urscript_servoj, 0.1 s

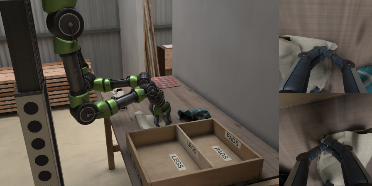R joints -17 -1 100 -17 -62 -155, 510 -123 18, 1 -1 -100, -100 9 -1, 0, tips 0 -7 146, 12 5 148, -12 6 147. L joints -22 6 92 -13 -61 -160, 537 60 18, -1 1 -100, 100 -8 -1, 0, tips 0 7 146, 12 -4 147, -12 -4 147. Torso joints 709. Base. Camera 96 -1283 685, 23 91 -35, 96 -26 -4
servoj([-0.2916, -0.0260, 1.7532, -0.2884, -1.0766, -2.7077]) # right
rq_move(255) # right
set_thumb([0.000, -0.007, 0.146]) # right
set_index([0.012, 0.005, 0.148]) # right
set_middle([-0.012, 0.006, 0.147]) # right
servoj([-0.3835, 0.0971, 1.6134, -0.2268, -1.0560, -2.7915]) # left
rq_move(255) # left
set_thumb([0.000, 0.007, 0.146]) # left
set_index([0.012, -0.004, 0.147]) # left
set_middle([-0.012, -0.004, 0.147]) # left
set_torso([0.709])
set_base([0.000, 0.000, 0.0000])

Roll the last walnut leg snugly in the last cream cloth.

servoj([-0.2934, -0.0255, 1.7674, -0.2856, -1.0931, -2.7108]) # right
set_thumb([0.000, 0.001, 0.143]) # right
set_index([0.012, -0.002, 0.145]) # right
set_middle([-0.012, -0.001, 0.144]) # right
servoj([-0.3863, 0.0931, 1.6332, -0.2256, -1.0745, -2.7934]) # left
set_thumb([0.000, -0.001, 0.142]) # left
set_index([0.012, 0.002, 0.144]) # left
set_middle([-0.012, 0.002, 0.144]) # left
set_base([0.000, 0.000, -0.0002])
